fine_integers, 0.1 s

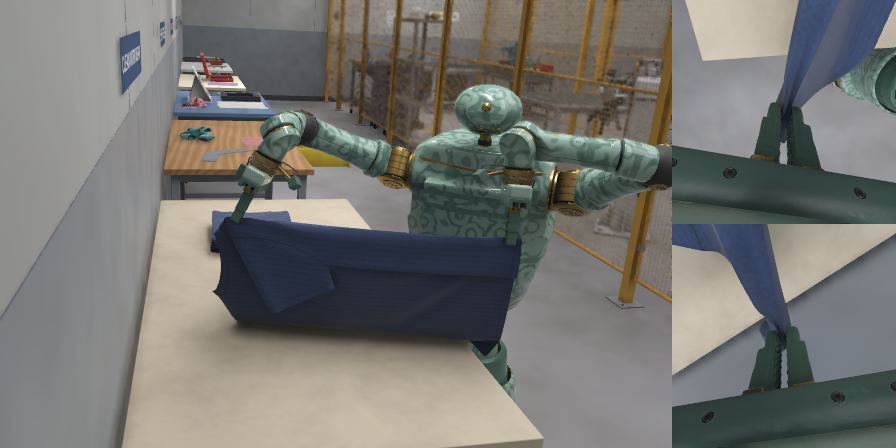R 618 -433 306, 27 -35 -90, 94 31 16, 7. L 429 144 304, 15 4 -99, -94 -31 -16, 8. Base. Camera 1816 332 741, -87 -38 -30, -41 91 5
61771,-43334,30582,16110,21584,-1749,750,42869,14434,30386,-24438,17642,-1529,812,0,0,0

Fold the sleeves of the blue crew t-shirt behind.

60945,-41933,32710,16471,21069,-1362,818,44316,16575,32525,-23761,17808,-1897,852,-12,-2,-1
